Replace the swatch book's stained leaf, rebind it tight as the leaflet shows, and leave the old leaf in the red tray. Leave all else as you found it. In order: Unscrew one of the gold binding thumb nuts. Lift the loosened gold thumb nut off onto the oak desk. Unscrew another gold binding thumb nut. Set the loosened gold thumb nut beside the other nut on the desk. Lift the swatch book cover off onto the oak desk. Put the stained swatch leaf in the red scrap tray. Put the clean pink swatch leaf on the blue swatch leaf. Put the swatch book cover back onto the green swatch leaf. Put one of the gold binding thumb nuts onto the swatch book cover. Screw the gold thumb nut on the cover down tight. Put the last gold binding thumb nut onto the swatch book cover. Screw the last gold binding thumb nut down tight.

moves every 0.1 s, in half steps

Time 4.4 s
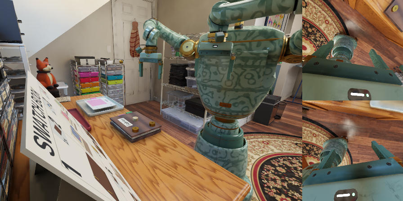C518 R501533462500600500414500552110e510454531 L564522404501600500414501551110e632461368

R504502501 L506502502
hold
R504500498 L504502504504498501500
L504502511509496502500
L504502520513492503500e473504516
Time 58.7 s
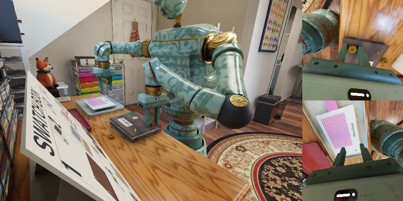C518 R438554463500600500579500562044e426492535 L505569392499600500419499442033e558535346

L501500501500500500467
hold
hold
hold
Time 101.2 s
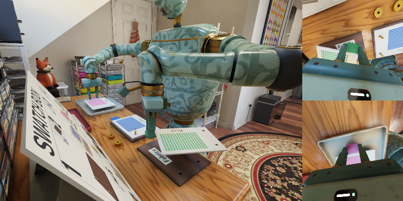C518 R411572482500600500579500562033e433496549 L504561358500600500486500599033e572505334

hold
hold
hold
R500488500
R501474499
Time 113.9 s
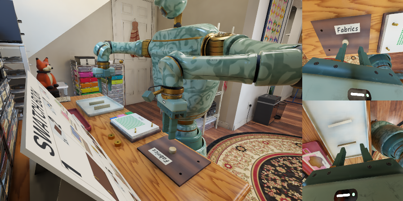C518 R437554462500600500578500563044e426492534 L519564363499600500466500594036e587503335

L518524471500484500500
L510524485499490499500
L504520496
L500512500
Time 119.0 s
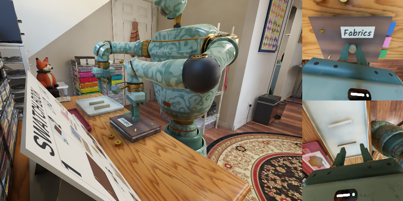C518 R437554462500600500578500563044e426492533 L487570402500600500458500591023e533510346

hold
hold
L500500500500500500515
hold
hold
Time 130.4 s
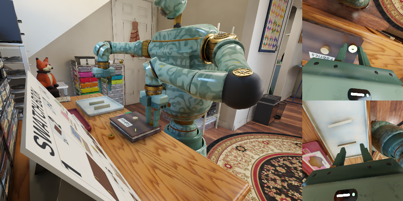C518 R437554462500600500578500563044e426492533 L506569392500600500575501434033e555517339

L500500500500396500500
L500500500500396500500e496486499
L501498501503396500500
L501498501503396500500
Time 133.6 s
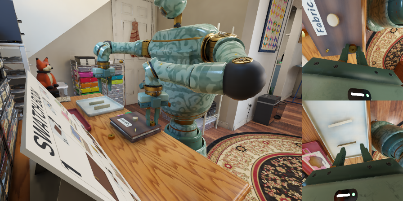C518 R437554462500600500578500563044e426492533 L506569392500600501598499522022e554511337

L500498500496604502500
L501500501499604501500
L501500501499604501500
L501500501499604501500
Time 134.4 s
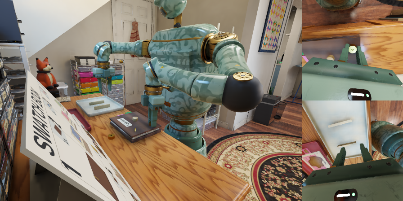C518 R437554462500600500578500563044e426492533 L506569392500600500525501403022e556520339

L500500500497604500500
L500500500497604500500e503524508
L500500500497604500500
L501500501497606500500
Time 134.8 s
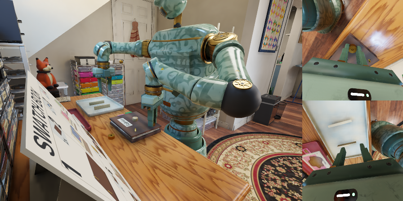C518 R437554462500600500578500563044e426492533 L506569392500600500451500413022e557524341

L501500501497606500500
L501500501499582501500
L500500500500540500500
hold
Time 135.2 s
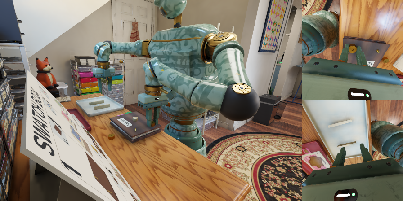C518 R437554462500600500578500563044e426492534 L506569392500600500417500445022e557527342

hold
L501500501500458500511e499498499
L501500501500414500500
L500500500501396501500
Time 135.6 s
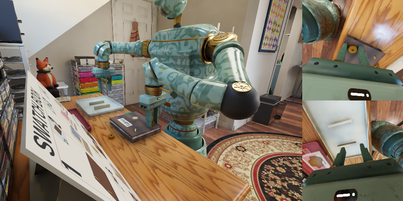C518 R437554462500600500578500563044e426492533 L506569392500600500444500417033e557526342

L500498500501396501500
L501498501501396501500
L500498500500396500500e494482495
L500498500500396500500
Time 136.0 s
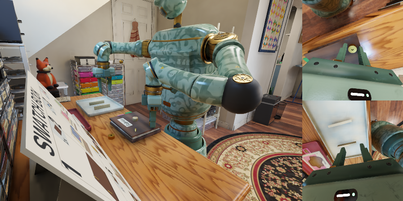C518 R437554462500600500578500563044e426492533 L506569392500600500518500402033e556521340

L501498501503396500500
L500498500501396501500
L500500500501396501500
L501500501503396500500
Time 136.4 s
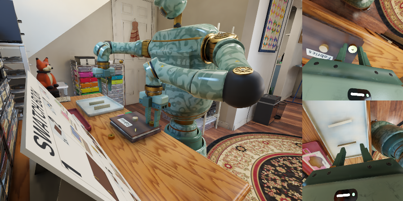C518 R437554462500600500578500563044e426492533 L506569392499600500581501442033e555517339

L501498501501396499500e496486496
L500498500501396499500
L500500500500396500500
L500500500501396501500
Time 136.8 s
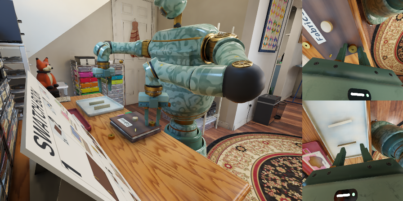C518 R437554462500600500578500563044e426492533 L506569392500600500600500505033e554513338

L501498501501396501500
L501498501503396500500
L500498503503396500500
L500500500501396499500e496488499
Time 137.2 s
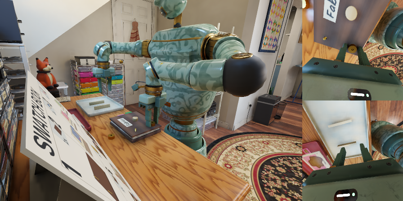C518 R437554462500600500578500563044e426492533 L506569392500600500561500579033e553509337

L500498500500396500500
L500498500501396501500
L501498501501396501500
L501500501503394500500
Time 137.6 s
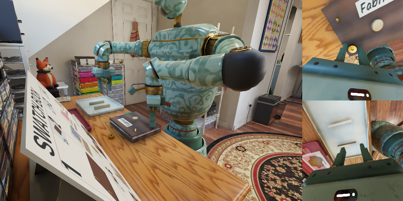C518 R437554462500600500578500563044e426492533 L506569392500600500489500599033e552506337

L500500500503402500500
L500498500500438500500
L501498501500478500500
hold
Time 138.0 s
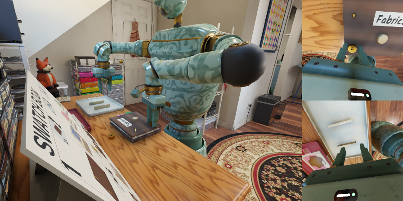C518 R437554462500600500578500563044e426492533 L506569392500600500453500588033e551504337

hold
L500500500500500500500
L500500500500500500467
hold
hold
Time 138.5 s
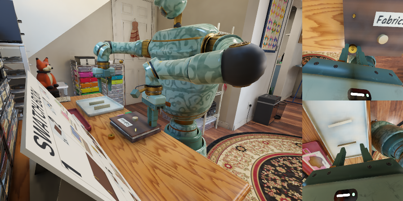C518 R437554462500600500578500563044e426492533 L506569392500600500453500588023e551504337

hold
L501498501500508500500
L501498501500542500500e504514501
L501498501500580500500
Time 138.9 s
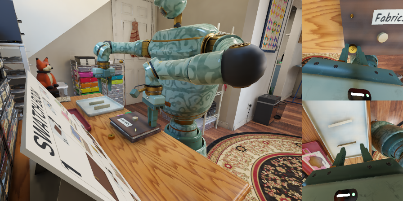C518 R437554462500600500578500563044e426492533 L506569392500600500465500594023e552505337

L500498500497600500500
L501500499497604500500
L501500499497604500500
L501500499497604500500
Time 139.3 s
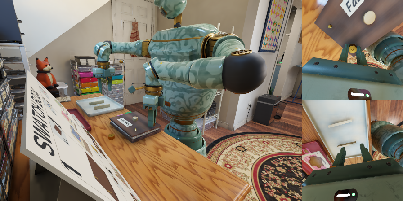C518 R437554462500600500578500563044e426492534 L506569392500600500538500593023e553508337

L501500499497604500500e503520503
L500500500497604500500
L500500500497606500500
L500500500499606501500
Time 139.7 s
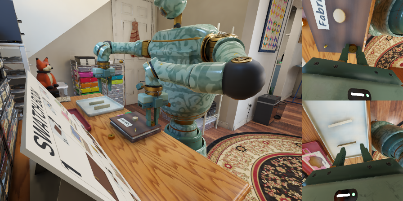C518 R437554462500600500578500563044e426492533 L506569392500600500592500540022e553512337

L500500500499604501500
L500500500497604500500e504520504
L500500500497604500500
L501500501497604500500
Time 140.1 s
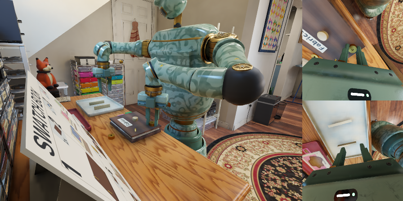C518 R437554462500600500578500563044e426492533 L506569392500600500594500465022e554515338

L501500501499604501500
L501500501500604500500e506522505
L501500501499604499500
L500500500497604500500
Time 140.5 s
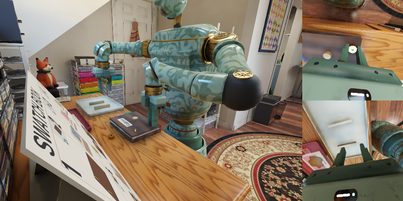C518 R437554462500600500578500563044e426492533 L506569392500600500543500410022e555519339

L500500500497604500500
L500500500497604500500e506524508
L501500501497606500500
L501500501497606500500
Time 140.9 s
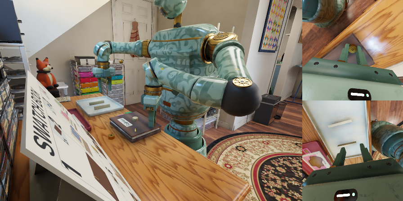C518 R437554462500600500578500563044e426492534 L506569392500600500468500405022e556524341

L501500501497604500500
L500500500499596501500
L500500500500562500500
hold
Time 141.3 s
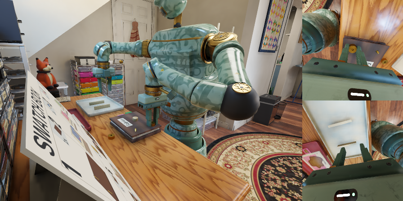C518 R437554462500600500578500563044e426492533 L506569392500600500419500441022e557527342

hold
hold
L501500501500458500511e499498499
L501500501500416500500
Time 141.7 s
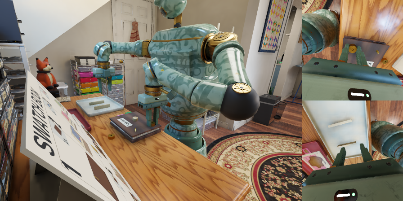C518 R437554462500600500578500563044e426492533 L506569392500600500423500436022e557526342

L500500500501396501500
L500498500501394501500
L501498501501396501500
L500498500500396500500e496484496
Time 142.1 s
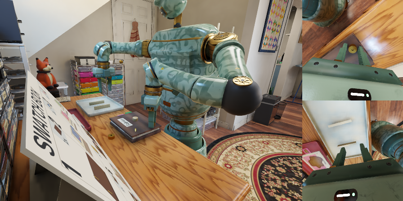C518 R437554462500600500578500563044e426492533 L506570392499600500489500401033e556522340

L500500500501396499500
L501500501503396500500
L501498501501396501500
L500498500500396500500
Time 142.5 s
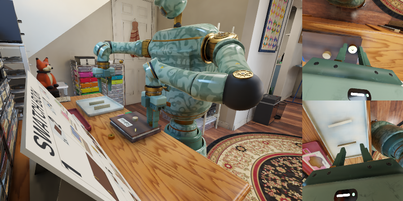C518 R437554462500600500578500563044e426492533 L506570392500600500561501421033e555518339

L500498500500396500500
L500500500501396501500
L501500501501396501500e498488496
L501498501503396500500
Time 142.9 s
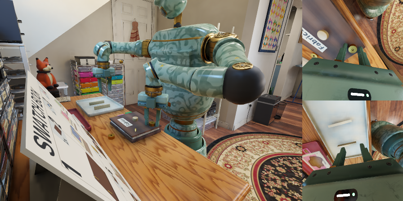C518 R437554462500600500578500563044e426492533 L506570392499600500599501486033e554514338

L501498501503396500500
L500498500501396499500
L500500500501396499500
L500500500501396501500
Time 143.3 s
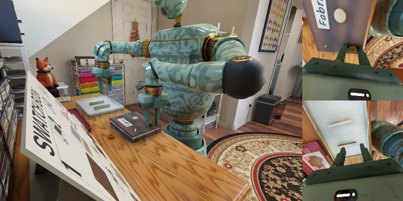C518 R437554462500600500578500563044e426492533 L506570392500600500581500559033e553510337

L500498500501396501500e497490497
L501498501503396500500
L501498501501396499500
L501498501500396500500
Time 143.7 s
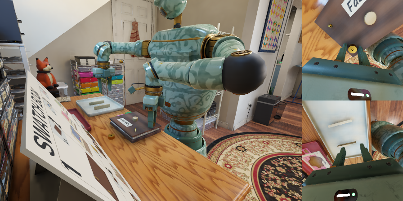C518 R437554462500600500578500563044e426492534 L506570392500600500527500596033e552507337

L500500500501396501500
L500500500501402501500
L500498500503438500500
L501498501501478499500
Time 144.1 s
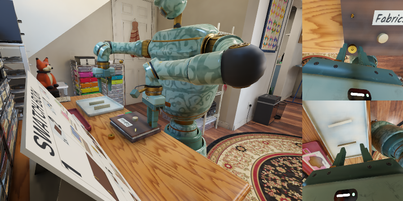C518 R437554462500600500578500563044e426492533 L506570392500600500454500589033e551504337

L500498500500496500500
L500500500
hold
L503500500500502500467
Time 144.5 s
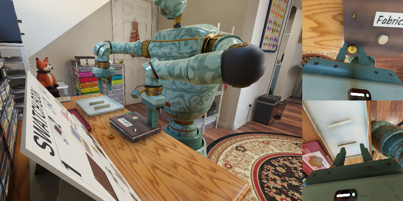C518 R437554462500600500578500563044e426492533 L506570392500600500453500588033e551504337

hold
hold
hold
L501498501500506500500
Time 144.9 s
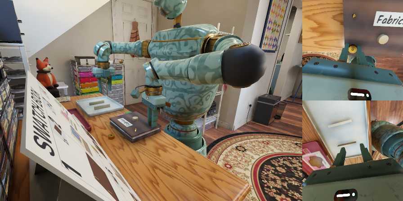C518 R437554462500600500578500563044e426492534 L506570392500600500453500588024e551504336

L501498501500544500500e504512501
L500498500500584500500
L500498500497604500500
L500498500497606500500
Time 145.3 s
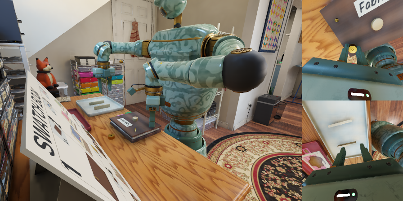C518 R437554462500600500578500563044e426492534 L506570392500600500502500600024e552507337

L501498501497608500500
L501500501497608500500
L501500501497608500500e504522504
L500500500497608500500
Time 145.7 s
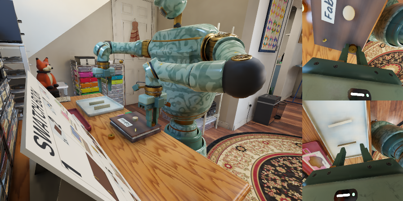C518 R437554462500600500578500563044e426492533 L506570392500600500579500561023e553510337

L500500500499608501500
L500500500499606501500
L500500500497606500500
L500500500497608500500e504522504
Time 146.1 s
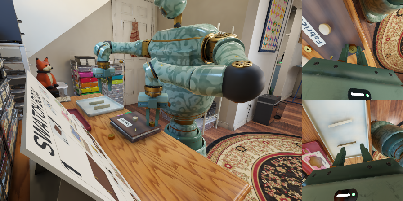C518 R437554462500600500578500563044e426492533 L506570392500600500599500487023e554513338

L500500500499608501500
L500500500499608501500
L500500500499608501500
L500500500497608500500
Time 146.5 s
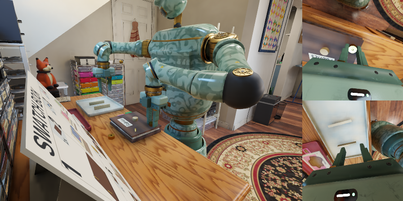C518 R437554462500600500578500563044e426492533 L506570392500600500560500420023e555518339

L500500500497608500500e505522507
L500500500499604499500
L501500501500582500500
L501502501500560500500
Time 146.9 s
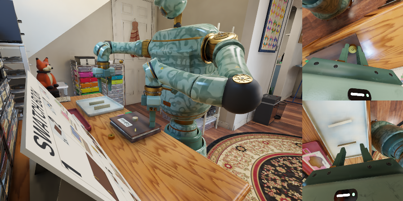C518 R437554462500600500578500563044e426492533 L506570392500600500497500400023e556521340

L501502501500550500500
L501502501499548501500
L501502501497548500500
L501502501499546499500
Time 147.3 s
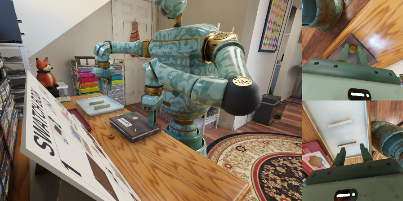C518 R437554462500600500578500563044e426492533 L506570392500600500463500407023e556523341

L501502501500534500500e503516505
L501502501500522500500
L501502501500518500500
L501502501500518500500
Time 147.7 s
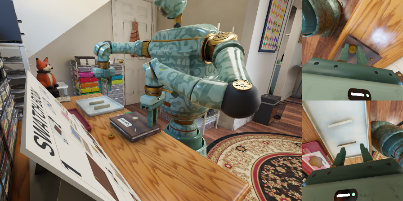C518 R437554462500600500578500563044e426492533 L506570392500600500448500415023e557525341

L500500500500494500500
hold
hold
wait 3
L501502501500502500500
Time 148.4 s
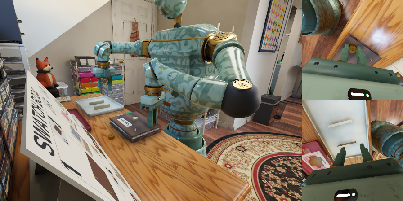C518 R437554462500600500578500563044e426492533 L506570392500600500451500413023e557524341

L500502500500510500500
L500504500500522500500
L500504500499528501500
L501504501499528501500
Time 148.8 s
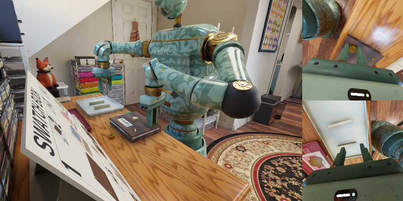C518 R437554462500600500578500563044e426492533 L506570392500600500442500419024e557525341

L501504501500520500500
L501504501499508499514
L503504500499502499500
hold
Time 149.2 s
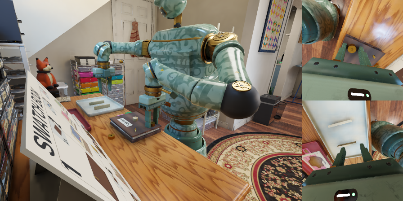C518 R437554462500600500578500563044e426492533 L505570392500600500436500423037e557525341

hold
L503504503500494500500
L503502503500458500500
L503502503501418501500
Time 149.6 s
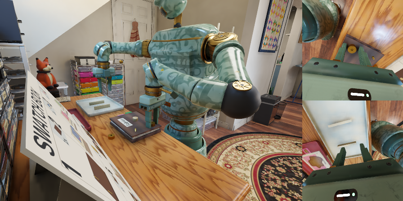C518 R437554462500600500578500563044e426492533 L506570392500600500439500420037e557524341

L500502503501396501500e498488496
L497502503501392501500
L496502502503392500500
L497502500501392501500
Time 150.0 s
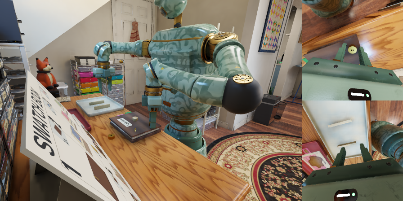C518 R437554462499600500578500563044e426492533 L506570392500600500509500400038e556521340

L501502501501394501500
L504502501503394500500
L503502503503394500500e498488496
L503502503503392500500
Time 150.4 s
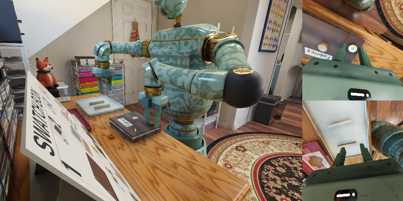C518 R437554462500600500578500563044e426492533 L505570391499600500583500444038e555517339

L503502505503392500500
L503502505503394500500
L502502504501394501500
L502502504501392501500
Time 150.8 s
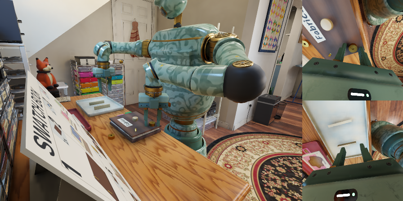C518 R437554462499600500578500563044e426492533 L506570391500600500598500518038e554513338

L499502504503392500500e496492499
L499502504503394500500
L499502501501394501500
L499500501501392501500
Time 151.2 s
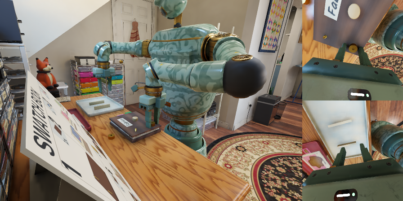C518 R437554462500600500578500563044e426492533 L506570392500600500557500582038e553510337

L497500503501392501500
L499500501501394501500
L500500500501394501500
L500500500501400501500e499494499
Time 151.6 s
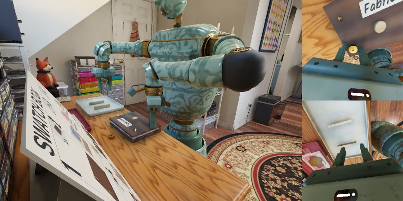C518 R437554462500600500578500563044e426492534 L506570392500600500482500598038e552506337

L500500500500436500500
L501500501500476500500
hold
L501500501
